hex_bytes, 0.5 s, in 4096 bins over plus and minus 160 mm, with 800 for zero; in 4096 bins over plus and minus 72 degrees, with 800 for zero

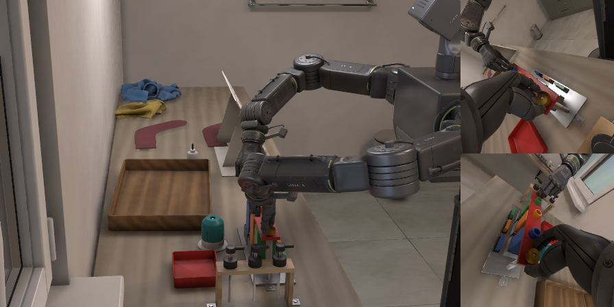R 73 694 1615, 1 100 0, -22 0 -98, 38, tips 13 14 105, 20 65 105, 5 65 105, -8 34 56, -18 33 51. L 96 694 1365, 0 100 0, -20 0 -98, 12, tips 12 -28 103, 20 -59 106, 4 -45 103, -8 -35 48, -18 -34 43. Base. Camera 835, 1 35 94, 100 -2 0

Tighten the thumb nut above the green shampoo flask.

8097EE7F87F97F78008658008008008008008008008008008008008008008008008097EA7F57FC7FF820FFF83781081680380780B7FB8178007F57ED7EE800800800800800800
